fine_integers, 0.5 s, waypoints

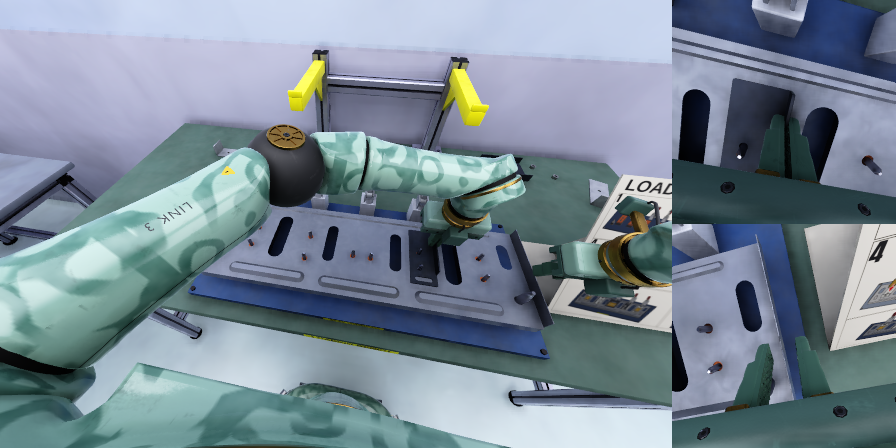R 420 -354 121, 34 -1 -94, 0 -100 1, 24. L 483 -161 83, 17 1 -99, 1 -100 -1, 2. Base. Head 10 52. Camera 162 12 512, 61 11 -79, 17 -98 0
41990,-35371,12103,30866,-48,5447,2376,48332,-16128,8339,-31234,-78,-2665,237,0,0,0,1748,9069

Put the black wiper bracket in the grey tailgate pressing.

41990,-35327,12114,30862,-46,5446,2376,48354,-16057,8280,-31232,-70,-2687,1837,9,1,0,1748,9065
